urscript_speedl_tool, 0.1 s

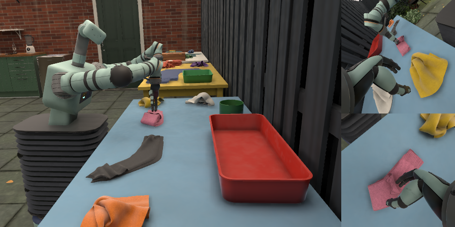R -102 353 1314, -5 70 -71, 5 71 70, 47, tips 13 10 105, 18 70 106, 3 70 105. L -89 273 1688, 0 100 0, -16 0 99, 50, tips 13 -8 105, 18 -71 105, 3 -71 105. Base. Camera 425, -1 29 96, 100 4 0

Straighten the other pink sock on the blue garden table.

speedl(in_tool([-0.001, -0.025, -0.028, -0.62, 0.00, -0.08]), a=5) # right
rq_move(49) # right
set_thumb([0.000, 0.000, 0.000]) # right
set_index([0.000, 0.000, 0.000]) # right
set_middle([0.000, 0.000, 0.000]) # right
speedl(in_tool([0.002, -0.003, -0.002, 0.00, 0.00, 0.00]), a=5) # left
rq_move(98) # left
set_thumb([0.000, 0.000, 0.000]) # left
set_index([0.000, 0.000, 0.000]) # left
set_middle([0.000, 0.000, 0.000]) # left
set_base([0.000, 0.000, 0.00])
